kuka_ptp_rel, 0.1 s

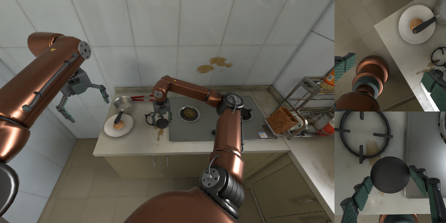R joints 51 84 -35 97 -89 96 -125, 524 -421 81, -1 0 -100, -51 -86 0, 85. L joints 137 16 -98 45 136 -98 55, 636 -111 352, 0 0 -100, 0 -100 0, 138. Torso joints 302. Camera 132 -58 780, 46 -48 -75, -72 -69 0

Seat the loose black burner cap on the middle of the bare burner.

R: PTP_REL {A1 -2.56, A2 2.46, A3 0.62, A4 -1.36, A5 1.54, A6 -1.81, A7 -1.54}
R: GRIP(70.0)
